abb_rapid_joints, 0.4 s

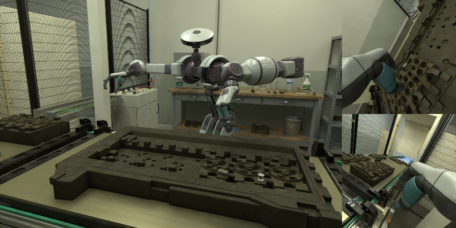R joints 110 62 -87 131 32 -90 102, 697 -258 1171, 42 0 -91, 78 -50 37, 65, tips 22 15 153, 29 101 154, 5 101 155. L joints 98 116 -79 118 -121 65 -150, 398 775 1117, -16 31 -94, -90 -44 1, 24, tips 22 -28 153, 22 -88 154, 9 -55 92. Torso joints 498. Camera 1097 1595 1411, -43 -87 -23, -90 44 0
T_ROB_R: MoveAbsJ [110.4,61.9,-87.0,130.6,31.9,-90.4,101.6], vmax, fine, tool0;
T_ROB_R: g_MoveTo 65.1;
T_ROB_R: Set_thumb [21.6,15.2,153.1];
T_ROB_R: Set_index [29.5,100.8,154.5];
T_ROB_R: Set_middle [5.5,100.7,154.6];
T_ROB_L: MoveAbsJ [97.8,116.2,-78.7,118.0,-120.6,64.5,-149.6], vmax, fine, tool0;
T_ROB_L: g_MoveTo 23.5;
T_ROB_L: Set_thumb [21.6,-27.6,153.0];
T_ROB_L: Set_index [22.2,-88.5,154.5];
T_ROB_L: Set_middle [8.9,-54.6,92.4];
Set_torso [497.9];

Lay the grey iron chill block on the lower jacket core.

Stop;
